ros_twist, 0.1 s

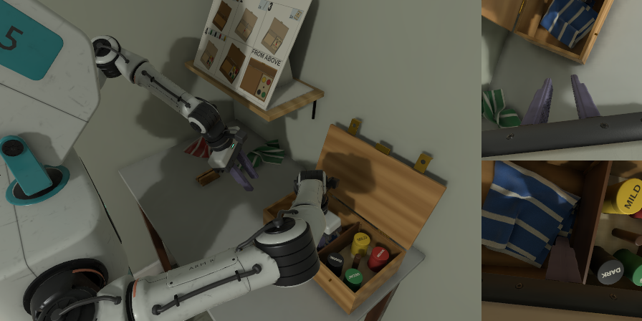R 598 -206 29, 10 -12 -99, 0 -99 12, 0. L 535 27 160, 37 -21 -91, -82 -53 -21, 35. Base. Camera 143 -538 818, 41 65 -64, 82 -58 -5

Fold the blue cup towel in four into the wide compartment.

right_twist: {linear: {x: -0.022, y: 0.030, z: 0.042}, angular: {x: 0.14, y: 0.10, z: -0.07}}
right_gripper: {position: 0.026}
left_twist: {linear: {x: 0.000, y: 0.000, z: 0.000}, angular: {x: 0.00, y: 0.00, z: 0.00}}
left_gripper: {position: 0.035}
cmd_vel: {linear: {x: 0.000, y: 0.000}, angular: {z: 0.00}}
